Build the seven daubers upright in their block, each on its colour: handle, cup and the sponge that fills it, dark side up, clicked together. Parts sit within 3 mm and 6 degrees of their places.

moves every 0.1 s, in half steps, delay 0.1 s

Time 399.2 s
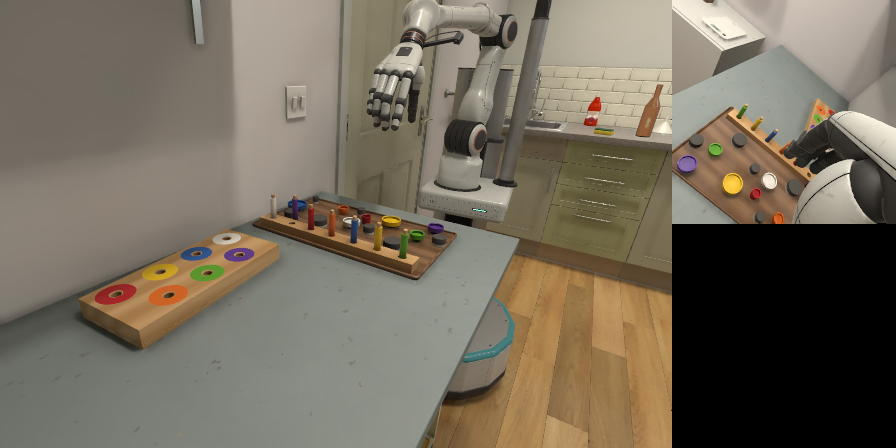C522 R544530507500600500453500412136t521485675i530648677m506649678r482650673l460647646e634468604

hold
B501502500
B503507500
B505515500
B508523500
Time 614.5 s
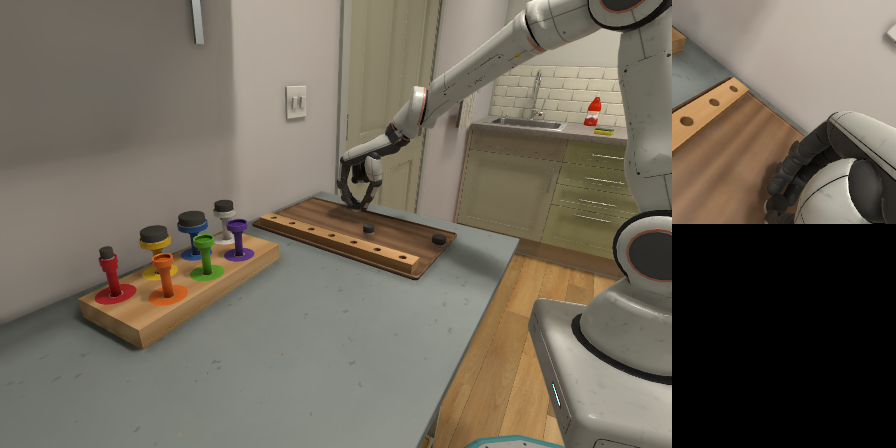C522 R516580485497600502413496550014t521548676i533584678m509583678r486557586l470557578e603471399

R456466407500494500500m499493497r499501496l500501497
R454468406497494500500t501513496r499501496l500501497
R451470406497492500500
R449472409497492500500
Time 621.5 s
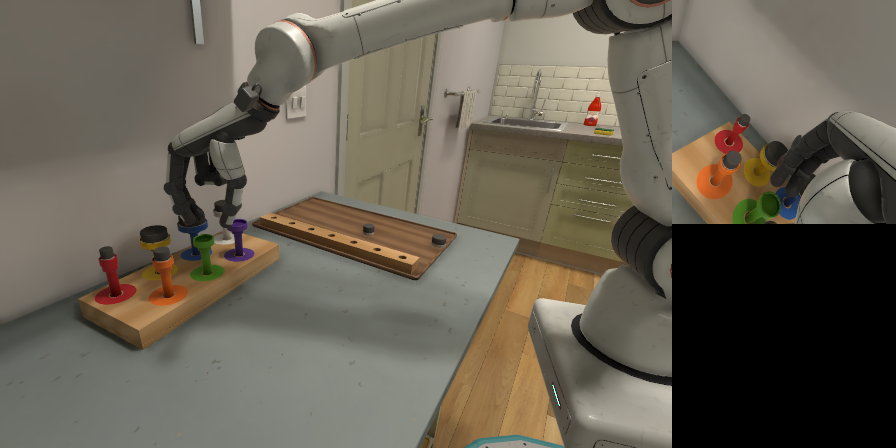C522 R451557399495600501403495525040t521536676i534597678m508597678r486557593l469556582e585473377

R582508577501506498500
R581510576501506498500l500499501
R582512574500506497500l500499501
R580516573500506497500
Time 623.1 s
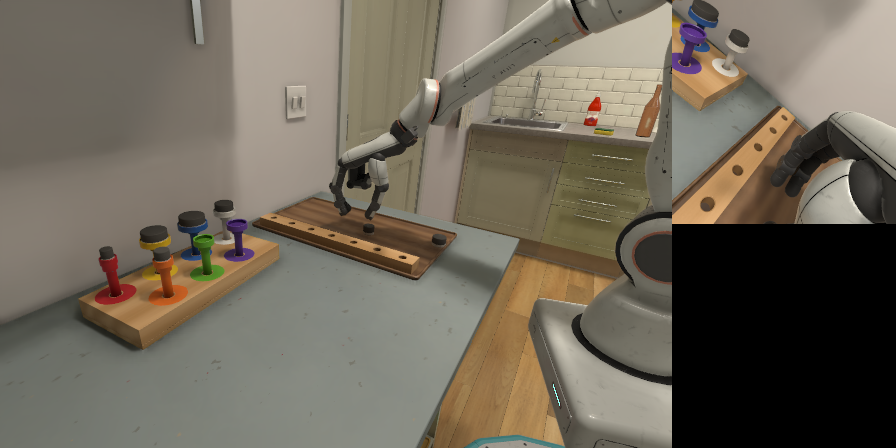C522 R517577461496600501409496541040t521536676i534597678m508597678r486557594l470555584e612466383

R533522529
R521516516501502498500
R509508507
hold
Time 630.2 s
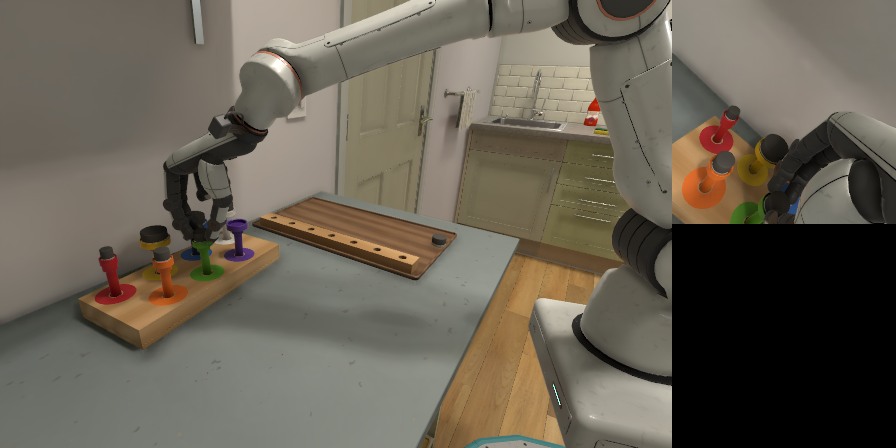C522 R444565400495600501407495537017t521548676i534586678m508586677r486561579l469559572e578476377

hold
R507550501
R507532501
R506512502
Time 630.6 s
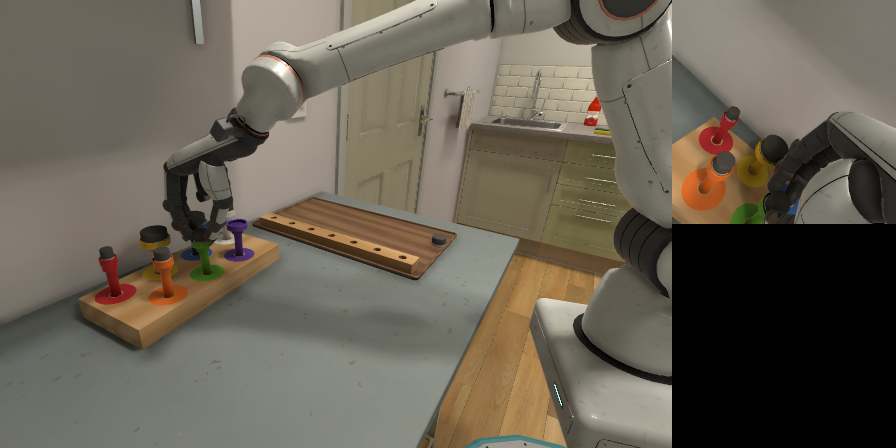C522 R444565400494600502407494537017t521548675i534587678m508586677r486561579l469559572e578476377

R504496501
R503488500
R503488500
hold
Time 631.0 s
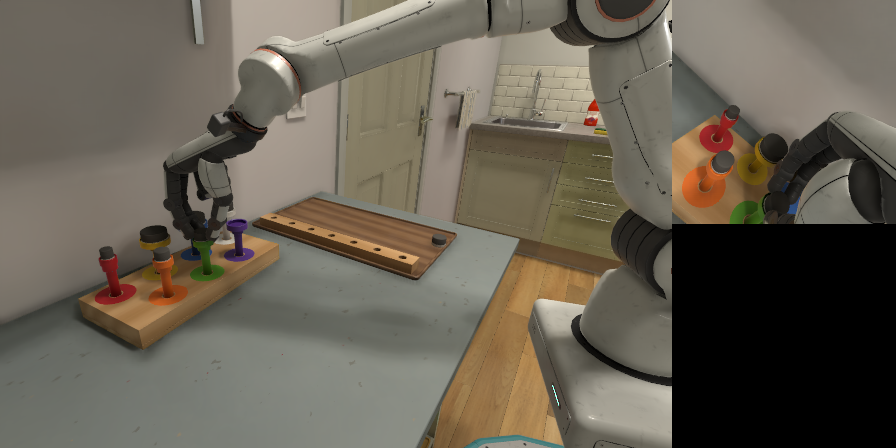C522 R444565400497600501407496537017t521548676i534586678m508586677r486561579l469559572e579476377

hold
hold
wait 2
R504498501
hold
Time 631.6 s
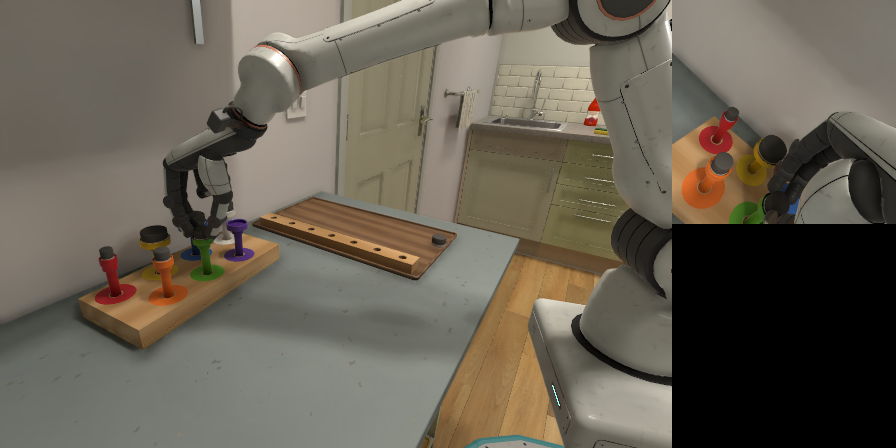C522 R444564400496600501407496537017t521548676i534586678m508586677r486561579l469559572e579476377

R503498502
hold
hold
R503502500t502522493i498490497m500489496
R503506500t501507498i499497499m500496499
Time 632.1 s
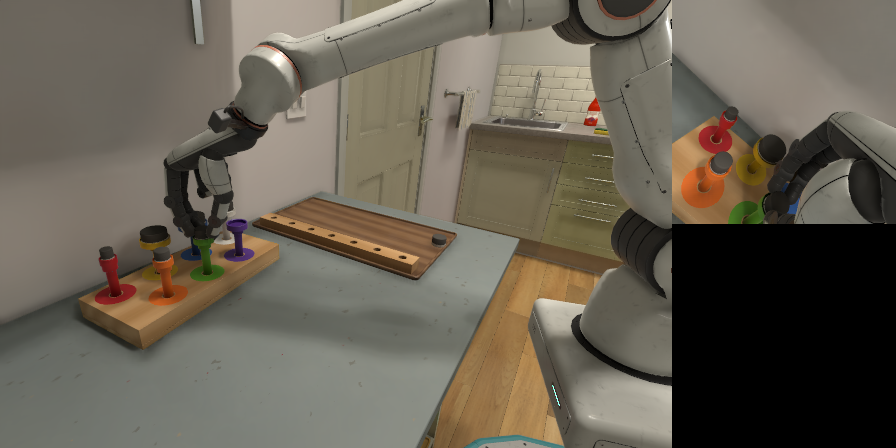C522 R445564400496600501407496537017t521548676i534586678m508586677r486561579l469559572e579476377

Rt500499500i500501500m500501500
R502500501t500499500i500501500m500501500
Rt500499500i500502500m500502500
R500498503t500498500i500502500m500502500
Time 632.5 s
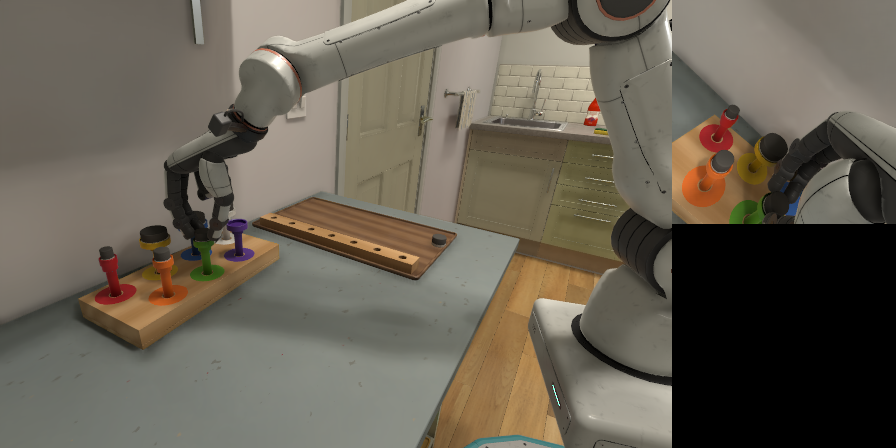C522 R445565400496600501407496537021t521545676i534588678m508588678r486561579l469559572e579476377

R499498502t500495500i500506500m500506500r500499502l500499502
R499498502t500489500i500512500m500512500
R499498502i500509500m500510500r500497508l501497507
R499496504m500505500r500498506l501498505
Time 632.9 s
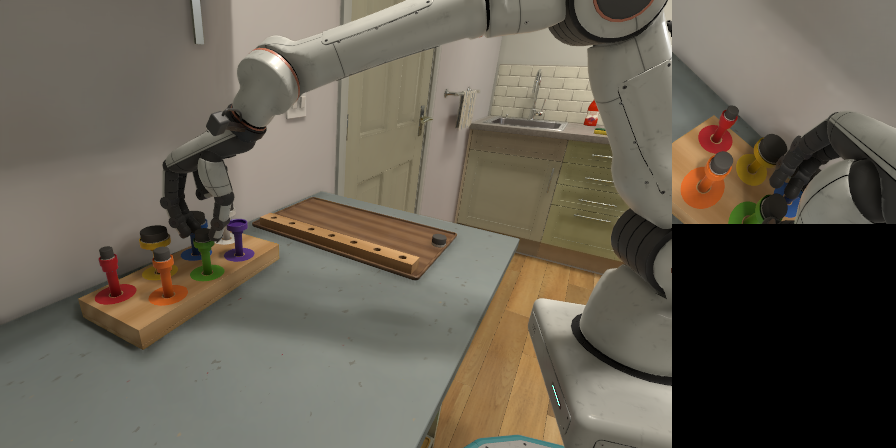C522 R444565400497600501407496537038t521538676i534597678m508597678r486560581l469558574e578477377

R505484504l501498508
R515468507r500500503
R544460519r500500503l501499505
R572466531r500500503
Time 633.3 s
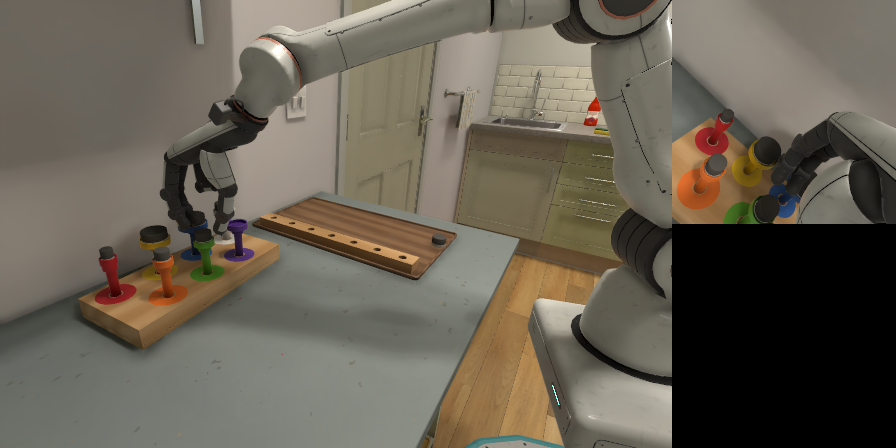C522 R446560401496600501407496537044t521534676i534600678m509600678r486558588l469556582e580476377

R590478540r500500503
R595492541r500500503
R599502542
R599506542r500499502
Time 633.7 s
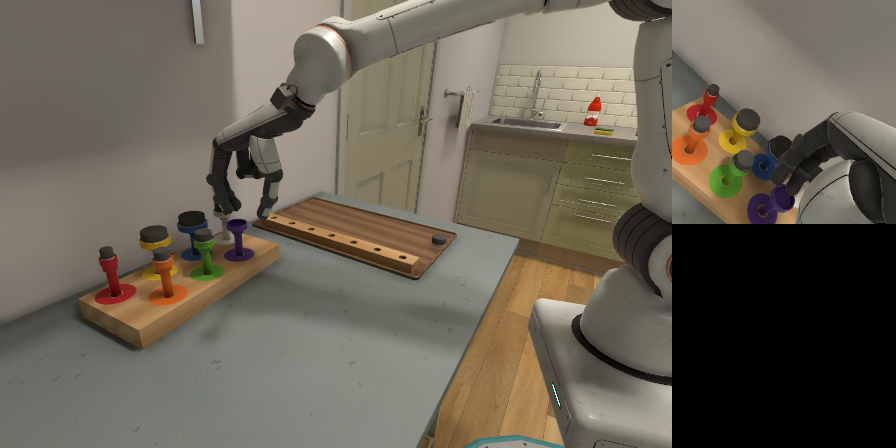C522 R465557410496600501407495537044t521534676i534600678m509600678r486558592l470555584e595469377

R599508542
R601510543
R601512543
R598516543
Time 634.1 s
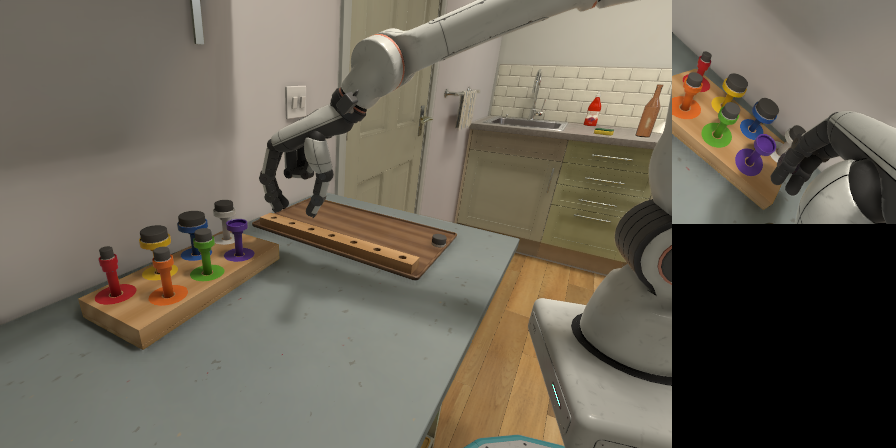C522 R486559419495600501407495537044t521534676i534600678m509600678r486557594l470555584e611465375

R598518543
R599518542
R599518542
R598520543
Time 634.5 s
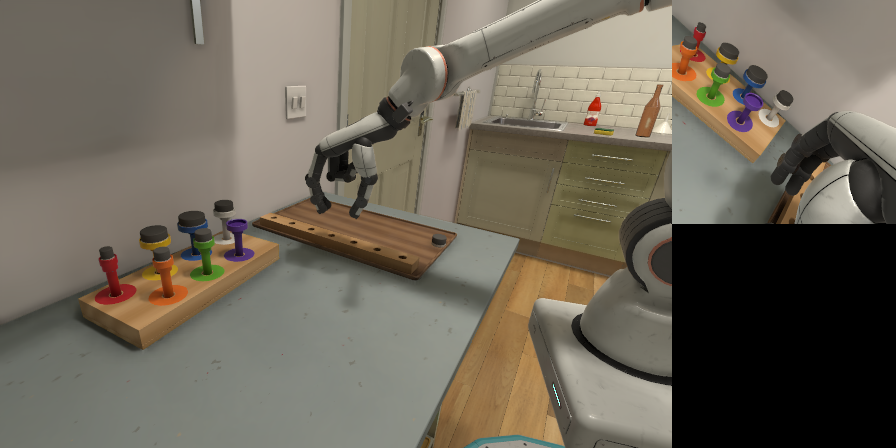C522 R507563428495600501407495537044t521534676i534600678m509600678r486557594l470555584e623464371

R596522542
R596524542
R596526542
R596528542
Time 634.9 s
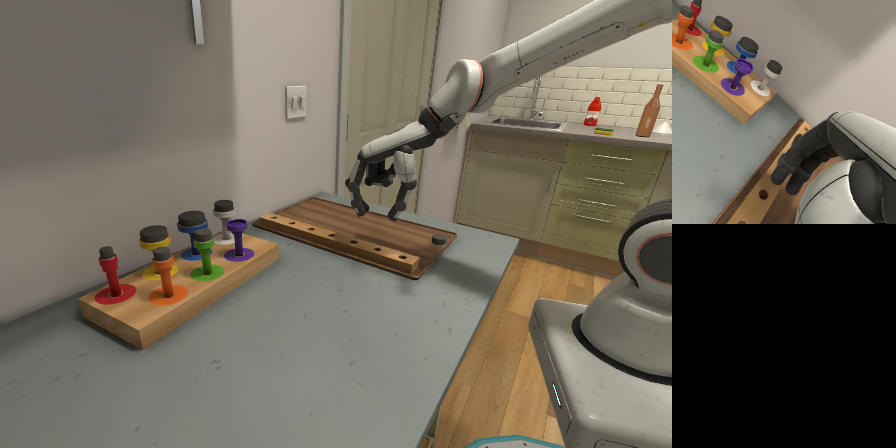C522 R527568437495600501407495537044t521534676i534600678m509600678r486557594l470555584e630465364

R596530542
R595530541
R592532541
R589534539
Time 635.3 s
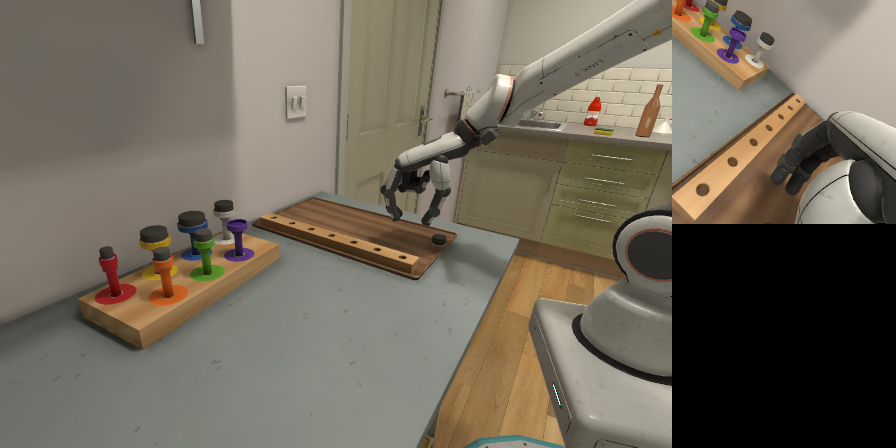C522 R548574446495600501407495537044t521534676i534600678m509600678r486557594l470555584e630465359

R575534533
R560528527
R541522519
R526516512
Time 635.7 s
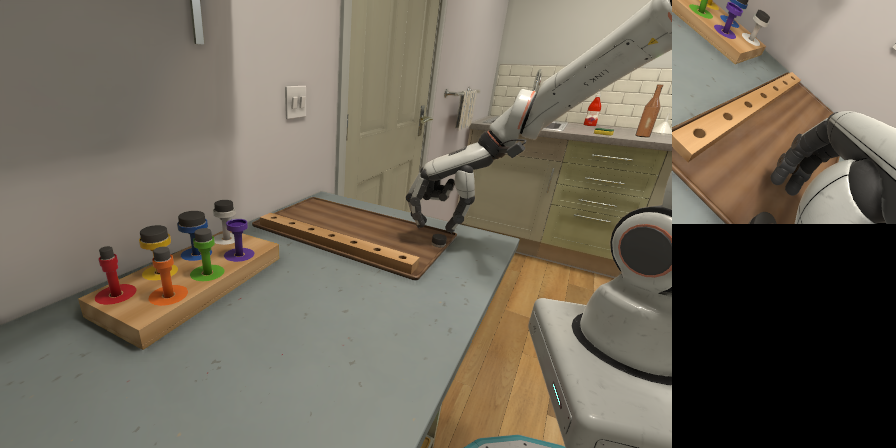C522 R563580453495600501407495537044t521534676i534600678m509600678r486557594l470555584e627465361

R511508506
R504502501501500498500
R500500500
hold
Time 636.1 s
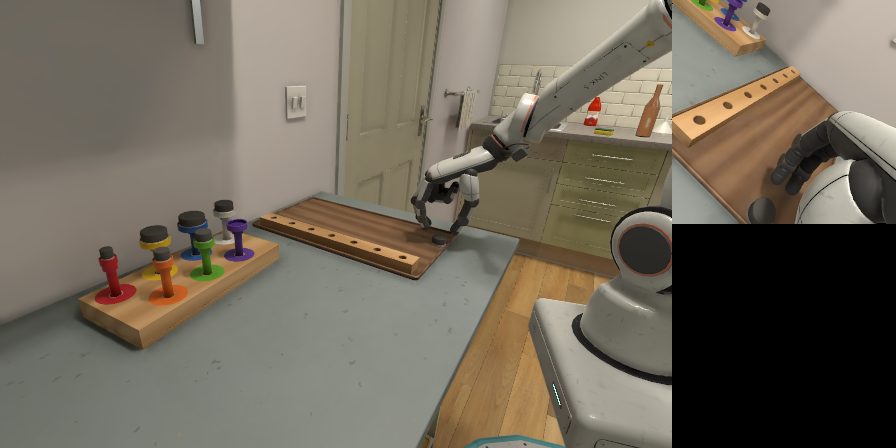C522 R565582454496600501407496537044t521534676i534600678m509600678r486557594l470555584e626465363

hold
hold
R498500499
hold
R498500499
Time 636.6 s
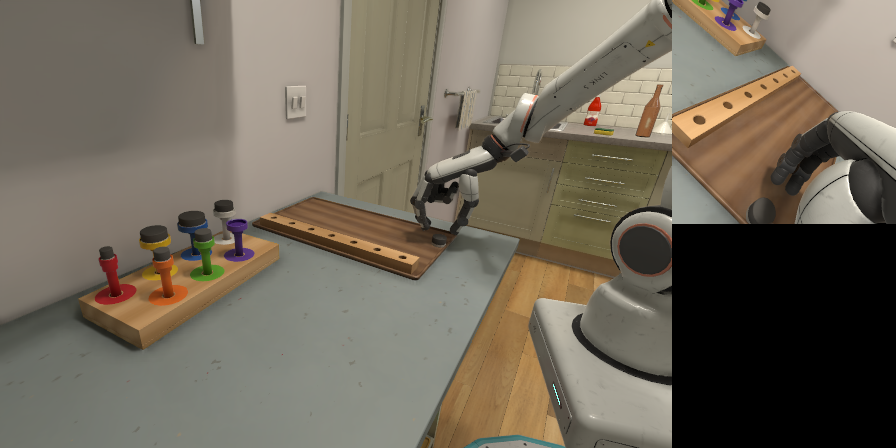C522 R565582454497600501407496537044t521534676i534600678m509600678r486557594l470555584e626465363

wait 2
R500500500
R501504498
R503512492t500504500i499497500m500497499r500500499l500501499
R503520492t500501501i500498500m500498500r500501500l500501500
R501522496t500503500i500498500m500498500
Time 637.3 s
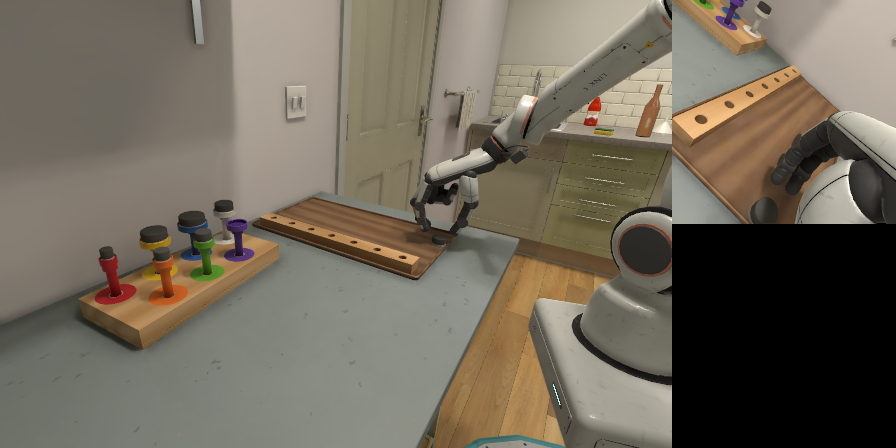C522 R565583453496600501407496537043t521534676i534599678m508599678r486557594l470555584e626465363

R500520497t501509498i500495499m500495499r500501497l501500497
R501516498t499500500i499500500m501500500r500499500l500499501
R500508500t500498500i500501500r500499501
Rm500503501l500500502
